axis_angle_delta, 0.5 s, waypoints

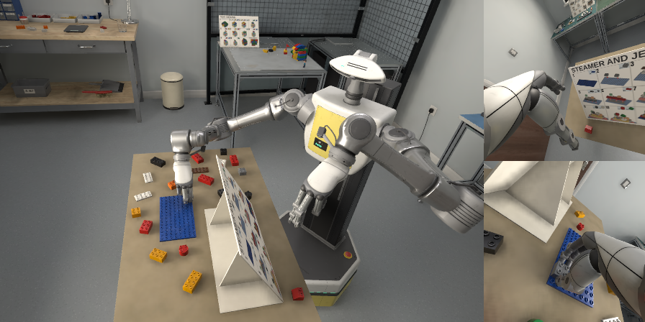R 658 -296 26, 1 0 -100, 59 81 1, 25, tips 15 29 134, 27 69 135, 7 70 135, -11 46 60. L 638 206 325, 0 0 -100, -100 0 0, 104, tips 9 10 133, 26 -112 135, 7 -113 135, -11 -44 75. Base. Camera 1192 448 884, -60 -53 -59, -70 71 7

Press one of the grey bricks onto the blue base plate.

right position: 0.0 0.0 -0.1; rotation: 0.03 1.00 -0.07 0.4; gripper: 2.7; thumb: 0.0 -0.1 0.0; index: 0.0 0.1 0.0; middle: 0.0 0.1 0.0; ring: 0.0 0.0 0.0
left position: 0.2 0.8 -4.0; rotation: 0.00 0.01 1.00 7.3; gripper: 8.3; thumb: 0.2 -1.4 0.1; index: 0.0 1.3 0.1; middle: 0.0 1.2 0.0; ring: 0.0 0.0 -0.3
base: 0.0 0.0 0.0
